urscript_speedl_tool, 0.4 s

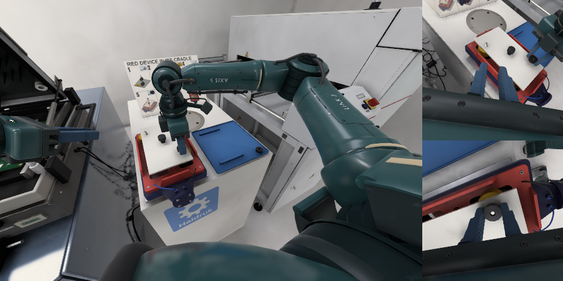R -94 304 327, 0 100 0, 32 0 -95, 29. L -288 201 261, 34 55 76, 92 -1 -40, 20. Base. Head -27 40. Camera 428, 0 65 76, 100 0 0

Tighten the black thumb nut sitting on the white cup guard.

speedl(in_tool([0.000, 0.001, 0.000, -0.01, 0.00, -1.28]), a=5) # right
rq_move(154) # right
speedl(in_tool([0.000, 0.000, 0.000, 0.00, 0.00, 0.00]), a=5) # left
rq_move(209) # left
set_base([0.000, 0.000, 0.000])
set_head([0.00, 0.00])
